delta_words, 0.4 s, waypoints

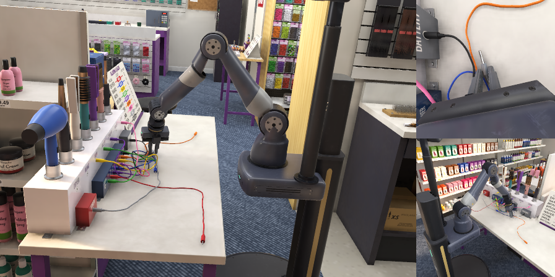R -195 643 1541, -11 94 32, 95 0 32, 15. Base. Camera 661, 2 35 94, 100 -7 0

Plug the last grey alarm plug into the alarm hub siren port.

R left 2 down 1 away 7 tipaway 0 open 1 B500500500
